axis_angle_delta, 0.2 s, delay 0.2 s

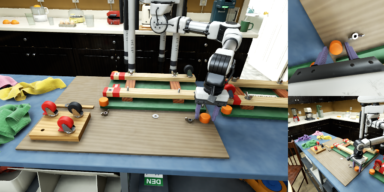R 771 37 829, -1 0 -100, -37 -93 1, 54. Base. Camera 1240 -329 1263, -82 19 -54, 22 98 2

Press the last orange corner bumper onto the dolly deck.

position: 0.0 0.0 0.0; gripper: 1.4
base: 0.0 0.0 0.0
